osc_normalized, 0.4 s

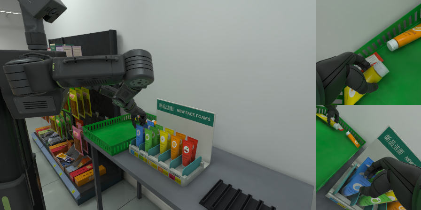R 444 38 171, 4 2 -100, 90 43 4, 28, tips 12 19 105, 20 60 105, 6 60 106, -8 33 55, -18 33 49. L 551 452 41, 5 -12 -99, -88 -47 1, 33, tips 13 -15 105, 20 -61 105, 6 -62 105, -8 -33 50, -18 -33 45. Base. Camera 253 -796 535, 32 90 -28, 94 -33 1

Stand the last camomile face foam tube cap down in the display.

[0.070, 0.204, 0.276, 0.024, 0.189, -0.252, 0.21, 0.000, 0.000, 0.000, 0.000, 0.000, 0.000, 0.000, 0.000, 0.000, 0.000, 0.000, 0.000, 0.000, 0.000, 0.000, -0.026, -0.075, 0.423, 0.092, -0.055, -0.112, 0.55, 0.000, 0.000, 0.000, 0.000, 0.000, 0.000, 0.000, 0.000, 0.000, 0.000, -0.006, -0.004, 0.000, 0.000, 0.000, 0.000, 0.000, 0.000]
